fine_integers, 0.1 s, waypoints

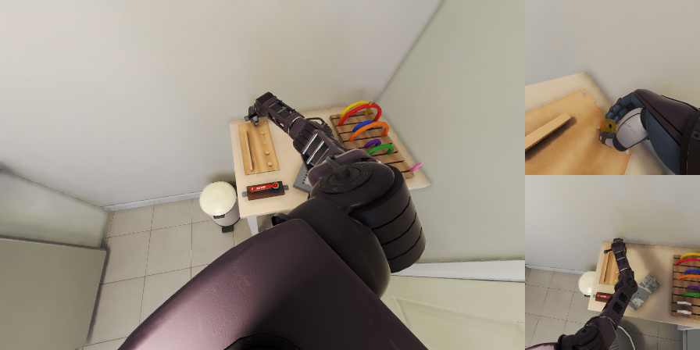R 591 -411 14, 0 0 -100, 96 -27 0, 20, tips 13 22 104, 19 55 105, 5 55 105, -9 34 50, -17 31 48. Base. Head -40 62. Camera 100 -45 629, 36 -31 -88, -65 -76 0
59142,-41135,1440,-25026,-18990,28,2003,1328,2232,10415,1934,5518,10471,506,5472,10531,-856,3359,4974,-1687,3141,4811,0,0,0,-7038,10768

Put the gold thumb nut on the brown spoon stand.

59147,-41156,1789,-25025,-18990,28,515,1316,2936,10256,1949,5364,10421,496,4968,10381,-880,3370,4924,-1614,3217,4860,-5,-3,-2,-7030,10766
